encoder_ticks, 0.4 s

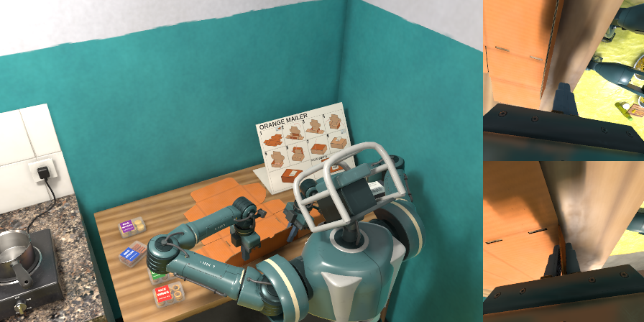R joints 89 45 -97 119 -88 60 -18, 385 -66 29, 1 41 -91, -100 0 -1, 10. L joints 108 45 -101 128 -79 84 -5, 336 145 96, 0 0 -100, -100 -6 0, 0. Torso joints 289. Base. Camera -595 666 1252, 71 -40 -58, -51 -86 -3
3056,2557,941,3399,1046,2728,1840,10,3277,2565,901,3508,1154,3006,1988,0,289,0,0,2048

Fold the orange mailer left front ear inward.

3055,2554,939,3397,1046,2730,1840,9,3190,2600,820,3522,1010,2935,1945,13,289,0,0,2048
